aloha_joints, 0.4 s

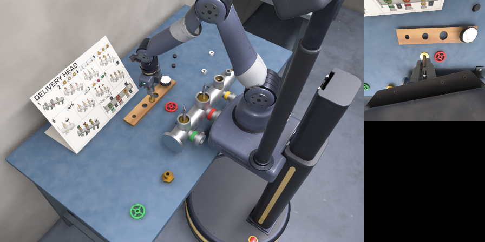R joints -19 39 95 0 46 3, 467 137 960, 0 0 -100, 28 -96 0, 11. Torso joints 578. Base. Camera -166 812 2026, 33 -48 -81, -81 -59 2
[-0.325, 0.677, 1.652, -0.004, 0.809, 0.046, 0.10, 0.578, 0.000, 0.000, 0.000]

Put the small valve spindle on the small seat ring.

[-0.176, 0.462, 1.880, -0.008, 0.801, -0.099, 0.00, 0.578, 0.000, 0.000, 0.000]
